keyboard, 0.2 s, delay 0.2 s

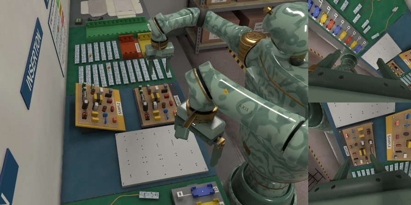R 17 713 983, 0 100 0, -98 0 -20, 60. L 102 572 454, 0 100 0, -66 0 75, 110. Base. Camera 931, -1 68 74, 100 1 0

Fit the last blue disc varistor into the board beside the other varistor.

-
